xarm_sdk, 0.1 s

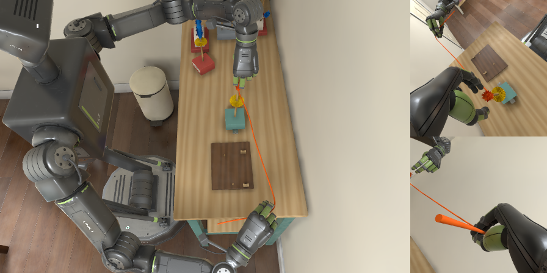R 593 -293 209, 59 67 -44, 29 33 90, 0, tips 15 43 124, 23 49 125, 6 48 125, -10 43 56, -22 42 51. L 539 123 316, 2 34 -94, 9 94 34, 37, tips 15 -21 124, 24 -73 125, 6 -73 125, -10 -40 66, -21 -39 59. Base. Camera 471 -515 1056, -6 48 -87, 100 -2 -8
right.set_servo_cartesian([592.8, -292.6, 209.4, 116.2, 0.0, 138.6])
right.set_gripper_position(0)
right.move_thumb(14.8, 43.1, 123.6)
right.move_index(22.9, 49.4, 125.1)
right.move_middle(5.8, 48.4, 125.0)
right.move_ring(-9.8, 42.7, 56.3)
right.move_little(-22.2, 41.8, 50.9)
left.set_servo_cartesian([539.3, 122.8, 316.2, 160.0, -0.5, 174.8])
left.set_gripper_position(329)
left.move_thumb(15.3, -21.1, 124.0)
left.move_index(23.7, -73.2, 125.3)
left.move_middle(6.5, -73.3, 125.2)
left.move_ring(-9.6, -40.2, 65.6)
left.move_little(-21.4, -38.8, 59.5)
base.move(0.0, 0.0, 0.0)

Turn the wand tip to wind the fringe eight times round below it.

right.set_servo_cartesian([592.8, -291.8, 195.8, 116.3, 0.0, 138.7])
right.move_thumb(17.0, 57.9, 117.4)
right.move_index(20.9, 41.5, 121.8)
right.move_middle(5.2, 40.9, 121.0)
right.move_ring(-9.9, 42.8, 56.6)
right.move_little(-21.9, 41.8, 50.8)
left.set_servo_cartesian([540.3, 123.8, 304.1, 160.1, -0.5, 174.9])
left.set_gripper_position(258)
left.move_thumb(15.3, -29.1, 123.0)
left.move_index(23.7, -69.2, 124.3)
left.move_middle(6.5, -68.3, 124.2)
left.move_ring(-9.6, -40.2, 63.6)
left.move_little(-21.4, -39.8, 57.5)
base.move(0.0, -0.2, 0.0)
